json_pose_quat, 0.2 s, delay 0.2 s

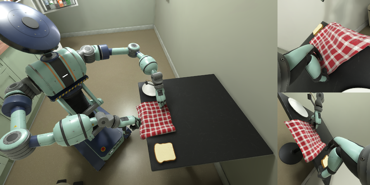R 618 47 115, 36 3 -93, 36 92 17, 38, tips 15 10 114, 15 83 115, 6 44 74, -10 40 66. L 606 357 9, 11 12 -99, -71 71 0, 18, tips 17 -24 106, 17 -70 107, 6 -44 74, -10 -40 66. Camera 884 -186 826, -44 50 -75, 78 62 -5
{"right": {"position": [0.618, 0.047, 0.115], "rotation": [0.175, 0.195, 0.964, 0.051], "gripper": 0.038, "thumb": [0.015, 0.010, 0.114], "index": [0.015, 0.083, 0.115], "middle": [0.006, 0.044, 0.074], "ring": [-0.010, 0.040, 0.066]}, "left": {"position": [0.606, 0.357, 0.009], "rotation": [0.076, -0.380, 0.921, 0.032], "gripper": 0.018, "thumb": [0.017, -0.024, 0.106], "index": [0.017, -0.070, 0.107], "middle": [0.006, -0.044, 0.074], "ring": [-0.010, -0.040, 0.066]}}

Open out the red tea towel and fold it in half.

{"right": {"middle": [0.006, 0.044, 0.075]}, "left": {"position": [0.606, 0.357, 0.004], "thumb": [0.016, -0.024, 0.106], "index": [0.017, -0.069, 0.108]}}
